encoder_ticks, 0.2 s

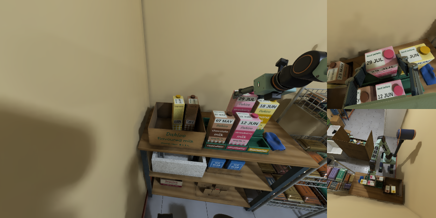R joints -60 -28 -75 108 -20 35 -8, 526 -227 275, 72 -3 -70, -6 -100 -1, 88. Torso joints 179. Base. Head 4 35. Camera 9 140 552, 81 5 -58, 6 -100 0
1362,1734,1198,3281,1815,2445,1955,88,179,0,0,2048,2089,2451

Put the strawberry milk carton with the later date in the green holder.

1369,1731,1200,3292,1814,2433,1954,79,180,0,0,2048,2089,2452
